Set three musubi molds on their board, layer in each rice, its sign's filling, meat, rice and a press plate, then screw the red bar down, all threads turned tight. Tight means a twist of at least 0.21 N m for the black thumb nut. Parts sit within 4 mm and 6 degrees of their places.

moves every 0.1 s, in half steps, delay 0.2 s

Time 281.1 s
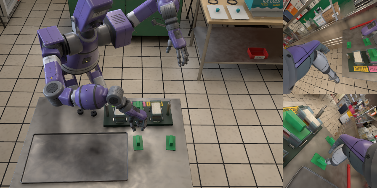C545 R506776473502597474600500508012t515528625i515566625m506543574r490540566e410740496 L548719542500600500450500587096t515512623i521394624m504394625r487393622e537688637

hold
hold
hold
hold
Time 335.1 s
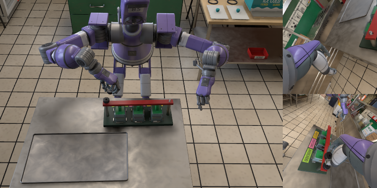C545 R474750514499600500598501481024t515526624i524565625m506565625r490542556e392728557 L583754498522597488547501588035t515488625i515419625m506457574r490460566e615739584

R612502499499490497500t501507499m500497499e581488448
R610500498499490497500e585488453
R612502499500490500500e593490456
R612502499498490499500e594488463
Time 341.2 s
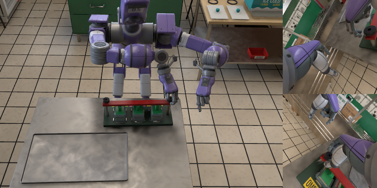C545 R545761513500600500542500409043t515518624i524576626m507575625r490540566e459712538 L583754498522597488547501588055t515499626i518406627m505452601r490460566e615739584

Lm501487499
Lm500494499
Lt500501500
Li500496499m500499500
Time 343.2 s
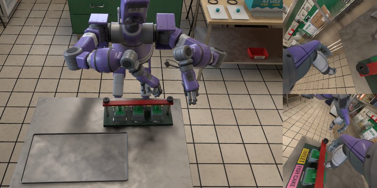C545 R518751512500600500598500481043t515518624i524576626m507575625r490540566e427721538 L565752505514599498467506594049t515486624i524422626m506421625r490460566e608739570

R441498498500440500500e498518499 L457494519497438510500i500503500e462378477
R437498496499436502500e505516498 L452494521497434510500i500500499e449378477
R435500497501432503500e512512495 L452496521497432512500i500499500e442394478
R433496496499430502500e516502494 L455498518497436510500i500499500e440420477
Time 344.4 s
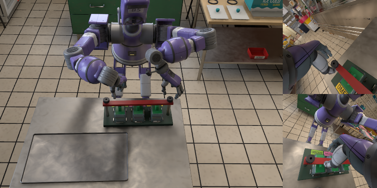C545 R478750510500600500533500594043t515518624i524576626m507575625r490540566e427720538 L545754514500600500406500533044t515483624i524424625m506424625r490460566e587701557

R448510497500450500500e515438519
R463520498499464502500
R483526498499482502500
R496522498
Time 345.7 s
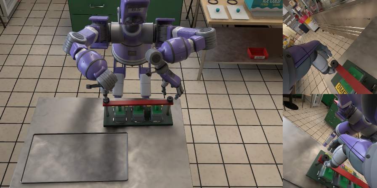C545 R465756510500600500491500600043t515518624i524576626m507575625r490540566e429703542 L545756514500600500406500533044t515483624i524424625m506424625r490460566e587701557

R500518500t500505500m500495500 L500518500i500505500m500505500
Rt500505500i500494500m500495500 L499510502t500496500i500505500m500505500
R500504500t500504500i500494500m500495500 Lt500496500i500505500m500505500
Rt500499500i500494500m500495500 L500500500t499496500i500505500m500505500
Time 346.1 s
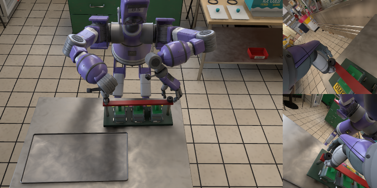C545 R465761510500600500491500600034t515522624i524571626m507571625r490540566e428706542 L545761513500600500406500533036t515479624i523429625m506429625r490460566e587704556

Rt500499500i500494500m500495500 Lt499496500i500505500m500505500
Ri500499500m500495500 Lt500495500i500500499m500499500
Rt500502500i500498500m500499500 Lt500499499i500502499m500501499
R498500499500506500500t500507499i499496499m499498499 L500500500500508500500t500495499i499504499m500504499r500500499
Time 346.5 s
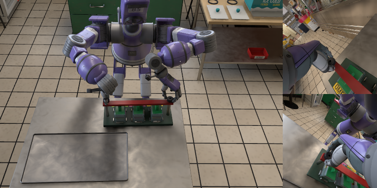C545 R465761510500600500491500600028t515523625i524565626m507565625r490540566e428706541 L545761514500600500406500533027t515475625i524433626m506433626r490460566e587704555

R501500498500544500500t501511498i499494498m499496498r500500497e480494508 L500500500500544500500t501491498i499507499m500507498r500500497
R500502500500586500500t501509498 L500500500500584500500t501489498i499507499m500507498
R500500500500606500500r500500497e420518523 L498500499500606500500r500500497e574516563
R500500500500614500500t501509498i499494498m500495498r500500497e399534533 L498500499500614500500r500500497e584544570
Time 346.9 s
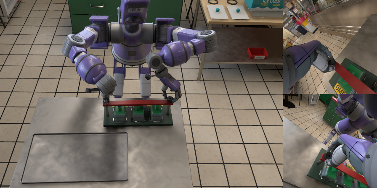C545 R465761510500600500502500600025t514524624i524564626m506565626r490540565e426706542 L545762513500600500410500545025t515474624i523434625m506434625r490460565e589704557

R501500498501614498500t502510498e395540542 L497500501500614500500
R499500497499614497500t502511498m500494498r500500497 L497500501500614500500r500500497
R498500499498610499500r500501497 L497500501500610500500
R498500499498608499500i499493499 L497500501502608501500t501490497r500499497
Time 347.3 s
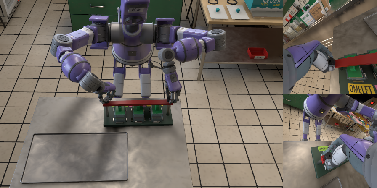C545 R466762510499600500572501569025t514524624i524563625m506564625r490540561e408711548 L545762513500600500467500594025t515473624i523434626m506434625r490460561e605712571

R498500499498606499500r500501498 L497500501501608503500
R498500499498604499500 L497500501499604502500e511518519
R497500501498598499500r500501498e466474552 L497500501499598502500r500499498
R497500501499590497500 L497500501500592500500
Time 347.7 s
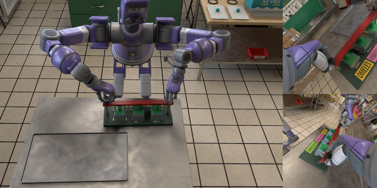C545 R466762509499600500600501500024t514525624i524564626m506565625r490541558e393710561 L545762513500600501542499591025t515474624i523434626m506434626r490459558e614720582

R497500501500584500500e491472527 L497500501500588500500
R497500501500584500500e496486513 L499500502500586500500
R499502502499582502500e500506496 L499500502500584500500
R497502501499588502500e509518478 L496500503500586500500
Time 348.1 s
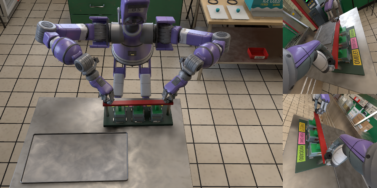C545 R466761509500600501579500439024t514525624i524564626m506565626r490542556e388704569 L545762513500600500589500546025t515474624i523435625m506435625r490458556e613722580

R497502501499600502500e527518458 L499500502500598500500
R497500501499608502500e546512442 L499500502500608500500
R499500502499612502500 L499500502501614498500e430492421
R499500502499614502500t503510498i498493497r500501500e584484432 L499500502499614497500
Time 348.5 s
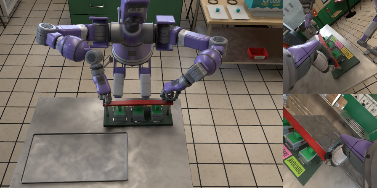C545 R466762509501600501528501404024t514525624i524564626m506565626r490542556e390707565 L545762513500600500599500485025t515475624i523435625m506435625r490458556e606722568

R498500504501614503500e592478438 L499500502499614497500e425488434
R498500504501616503500e600472446 L499500502498616499500e426482446
R498500504500614504500 L499500502501614498500e427446462
R501500503500594504500t501506499i499495499m500496499e580482468 L501500503499594497500t499493498i500503499m500502499r500499500e439430479
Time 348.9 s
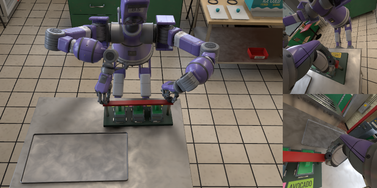C545 R465762509501600500460501408024t514525624i524564626m506565626r490543556e405704553 L545762514499600500566500425025t516475624i523435625m506436625r490458556e592721554

R501500503501552503500t500501500i500499500m500499500 L500498500499552497500t499499500i500501500m500499500r500499500
R501498503501496503500t500499500i500501500m500501500 L500500500499498497500t499501500i500499500r500501500
R501500503502440501500t500499500i500502500m500502500e462496519 L502500501499442497500t499501500i500499500m500498500r500501500e525496517
R500500500500404500500t500498500i500502500m500502500 L502500501499404497500t499502500i500498500m500498500
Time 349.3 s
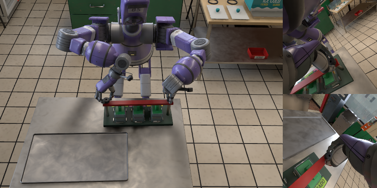C545 R465762509501600500409500458026t515524624i524565626m506565626r490543556e420700547 L545762514499600500500500400026t517476624i524435625m506436625r490457556e581711548

R500500500500388500500t500497500i500502500m500503500 L502500501500388500500t500502500i500497500m500497500e563496544
R502500501500390500500t500493500i500508500m500508500r500499503 L500500500500388500500t500507500i500491500m500491500r500501503
R502498501500388500500i500509500m500508500r500499505e403552553 L500500500500386500500t500507500m500491500r500501505e580512564
R500498500498386499500t500497500r500499505 L500500500500384500500t500504500r500501507
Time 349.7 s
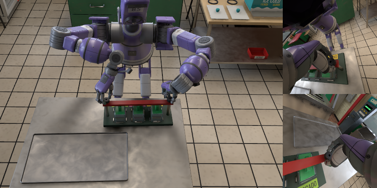C545 R465762509500600501445500416030t515522625i524567626m506568626r490543556e408701552 L545762514500600500552500414031t515478624i524432626m506433625r490458556e588711553

R498500499499390497500r500499505 L503500499500388500500t499500500r500501506e575524579
R498500499501390498500r500499505 L503498499498388499500t500498500r500500505
R500500500501396498500r500498504 L502500501497396501500
R500500500501402498500e482526514 L500500500497402501500
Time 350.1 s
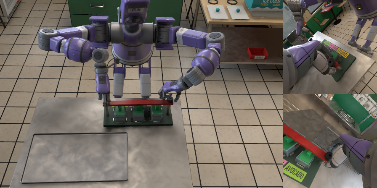C545 R466762510499600500522500402044t515517625i524576626m506576626r490542562e390711563 L545762514501600501598499478045t515484624i524425626m506424625r490460563e604714567

R499500497501404498500 L500500500499404502500e531508555
R499500497498408499500e508538479 L500498500499408502500
R501500498500404500500 L500502500500404500500e515520523
R500500500500404500500i500499500 L498498499500406500500e506526501
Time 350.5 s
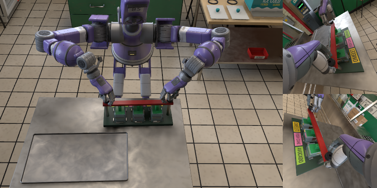C545 R465762510499600501580501440044t515518625i524576626m506576626r490540566e386717566 L545762514501600500588499547043t515482624i524425626m506424625r490459566e612715581

R500500500500400500500 L501502498500400500500
R500502500500394500500 L501500498499392502500
R500502500500392500500e574508436 L501498498499390502500
R500500500500388500500e584494438 L501498498500388500500
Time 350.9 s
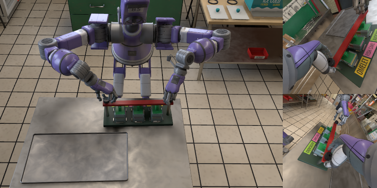C545 R465762510500600500600500505043t515518625i524576626m506576626r490540566e392724558 L545762514501600501538499592043t515482624i524425626m506424625r490459566e613718582

R500500500499386502500t500505500i500494500m500495500 L501500498501386498500t500496500i500505500m500504500
R500500500499388502500i500493500m500494500e591488451 L501500498501388498500t500495500i500506500m500505500
R500502500499388502500t500505500i500493500m500494500 L500500500501388498500i500506500
R500500500498394504500t500505500i500493500m500494500e579440476 L500500500501394498500t500496500i500506500m500505500e423474435
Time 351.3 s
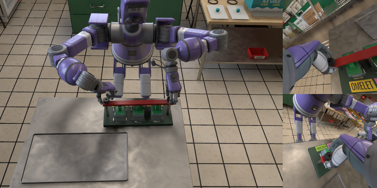C545 R465761510501600500568500573041t515518625i524574626m506575626r490540566e408724546 L545762514499600500462499593041t515481624i524426626m506425625r490459566e605711570

R499502502498406504500t500505500i500493500m500494500e571412492 L500502500501404498500t500496500i500506500m500505500e429472450
R496496500498444504500t500500499i500493500m500494500 L502500501501442498500t500496500i500506500m500505500
Ri500498499m500494499e518476500 L501498503501476498500t500496500i500501500m500505500
R498500499500496500500t500499500 L499500502t499500500i499502499m500501500
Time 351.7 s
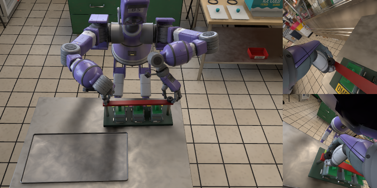C545 R466762510500600500501500600027t515524625i524565626m506566626r490540566e424715540 L545762513499600500410499543029t515476624i524433626m506432625r490459566e590706556

Rt500507500i499495499m500498499 Lt500496499i499505499m500501499
Rt500511499i499492499m500496498r500501498 Lt500492498i499508498m500503498r500500497
R500500500499510502500t501514497i498491498m500494497r500500497 L499500502500512500500t501489497i499509498m500505498
R500500500499548502500t501509498i499493498m500495498r500500497e476498508 L499500502500550500500r500500497
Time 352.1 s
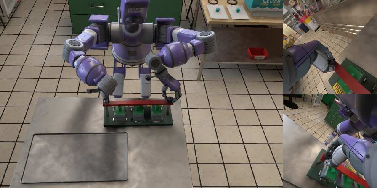C545 R465762510500600500490500600026t515523625i524564626m506564626r490540566e426712540 L545762513500600500406500533026t515474624i524434626m506433625r490459566e587705555

R500500500500588500500r500500497 L500500500500588500500m500505499r500500497
R500500500498610499500r500500497e425498530 L500500500500610500500t500490498i498509498e577518565
R501500498500616500500t502510498i498492498m499494498r500500497 L497500501500616500500r500500497
R501500498500616500500t502512497r500501497 L497500501500616500500r500499497e580554577
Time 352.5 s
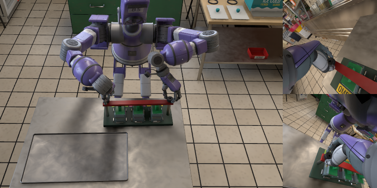C545 R465762510499600500520500598024t514525624i525563626m507564626r490540562e421712542 L545762513500600500420500560024t516473624i524435626m506434625r490459562e593706559

R498500499499616497500i498492497m500493497r500501497 L497500501501616503500
R498500499499614497500 L499500502501612503500r500499497
R498500499499616497500r500501498 L499500502499614502500
R498500499498608499500e435494564 L499500502499608502500
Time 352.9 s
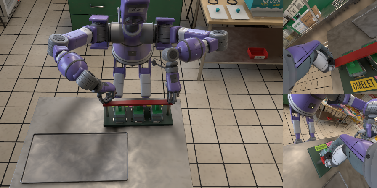C545 R466762510499600500579501562024t515525624i524563626m506563626r490541559e404711551 L545762513501600500478500598024t515473624i524435626m506434625r490459559e608715574

R498500499498606499500 L500500500499606502500m500506498r500499499
R497498501499596497500t503511498i498491498r500501499 L498500499499596502500
R497498501499590497500 L500500500499588502500e490504480
R497500501500582500500e494468526 L499500502500584500500
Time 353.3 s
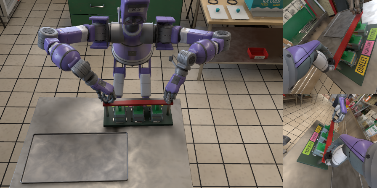C545 R466762509499600500598501478024t514525624i524563626m507564625r490542556e390709564 L545762513501600500561499579024t515473624i524436626m506434625r490458556e614721583

R498500504500582500500e497488512 L499500502500584500500
R498500504500586500500e500506496 L497500501500586500500
R498500504499592502500e513520473 L499500502500590500500
R499500502499600502500e525526454 L499500502500600500500
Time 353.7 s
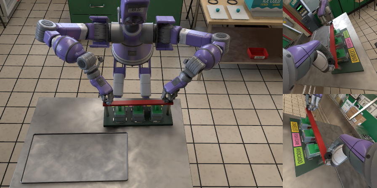C545 R466762509500600500573500432024t515525624i524563626m507564625r490543556e388704569 L545762513500600500593500537024t515474624i524436626m506434625r490457556e611722577

R499500502500608500500e548518439 L499500502500608500500i499507498m500503499
R499500502500616500500 L499500502500614500500
R499500502499614502500 L499500502498612499500e425490430
R501500503498614504500e599460444 L499500502498614499500
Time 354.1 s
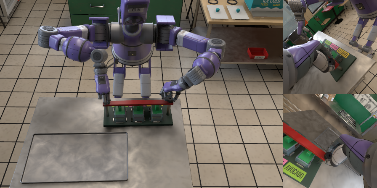C545 R465762509500600501504501400024t515526624i524564626m507564625r490543556e393708561 L545762514500600500592500461024t515475625i524437626m506435625r490457556e602722563

R500500504499614502500e602466452 L497500501499616497500e425474448
R500500504499614502500e594478459 L497502501499614497500e426440464
R501500503501586503500t501506499i499495499m500497499e571484473 L498500499499586497500t500494499i500503499m500501500e444428483
Rt499500500i500499500m500500501 Lt499500500i500501500m500499500
